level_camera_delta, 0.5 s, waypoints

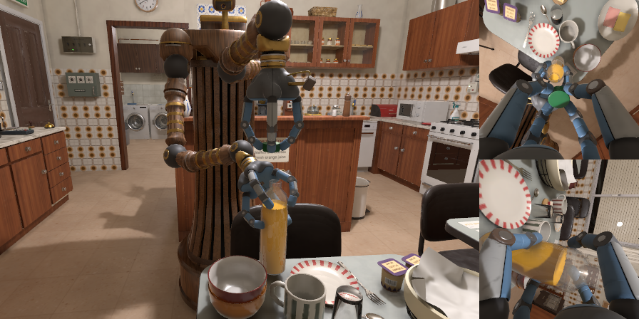R 102 307 666, 33 36 -87, -54 -69 -49, 79, tips 0 -58 178, 40 -5 175, -4 41 175, -57 -1 178. L 81 130 674, 2 100 0, -11 0 -99, 36, tips 0 27 178, 28 -1 178, -1 -29 179, -28 -1 178. Camera 1222, 0 25 97, 100 -1 0

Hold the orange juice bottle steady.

R500503498503500500485t499518495i498501499m501497499r526492492 L500500500500500500485t498483491i478501489m498529483r520496490
